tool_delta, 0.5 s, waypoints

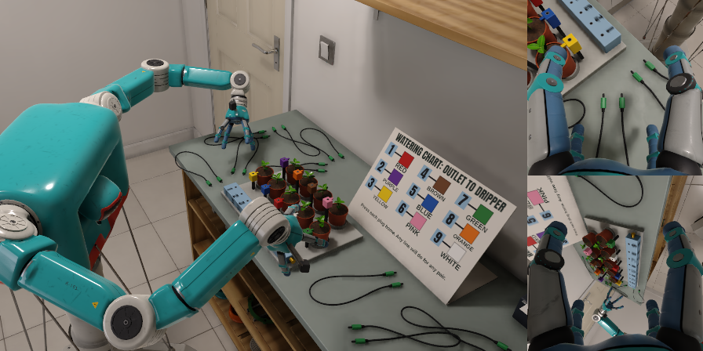R 61 755 796, 29 76 58, -94 12 31, 126, tips 0 -73 123, 72 0 123, 0 72 123, -72 0 123. L -98 890 1404, -8 71 -70, -80 -46 -38, 126, tips 0 73 123, 73 0 123, 0 -72 123, -73 0 123. Base. Camera 1003, 0 59 81, 100 0 0

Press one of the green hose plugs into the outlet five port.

R499500500t500500500i500500500m500500500r500500500 L487503490498498494500t500500500i500500500m500500500r500500500 B500500500
